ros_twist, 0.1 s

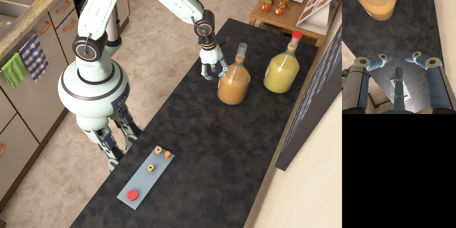R 481 164 1058, 25 8 -96, 54 -84 7, 30, tips 0 -24 147, 19 11 146, -19 11 146. Base. Camera 705 -703 1945, -27 54 -80, 90 44 0

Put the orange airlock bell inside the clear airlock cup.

twist: {linear: {x: -0.055, y: -0.209, z: -0.101}, angular: {x: -0.06, y: -0.07, z: -0.04}}
gripper: {position: 0.034}
thumb: {thumb_x: 0.000, thumb_y: 0.000, thumb_z: 0.000}
index: {index_x: 0.000, index_y: 0.000, index_z: 0.000}
middle: {middle_x: 0.000, middle_y: 0.000, middle_z: 0.000}
cmd_vel: {linear: {x: 0.000, y: 0.000}, angular: {z: 0.00}}
